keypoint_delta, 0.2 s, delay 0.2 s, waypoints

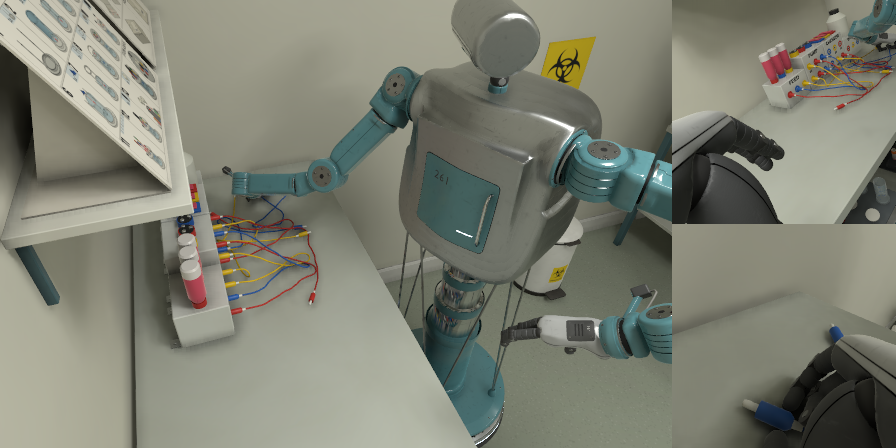R -269 981 1333, -33 85 41, 78 0 63, 11, tips 17 29 106, 18 66 107, 6 43 74. L 367 727 537, -9 92 37, 98 15 -14, 96, tips 15 12 123, 21 -106 124, 4 -106 125. Base. Camera 978, 0 64 77, 100 0 0

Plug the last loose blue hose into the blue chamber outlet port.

R501501501504499502492499493t500504500i501493500m500500500 L499500500501500502501501499 B500500500
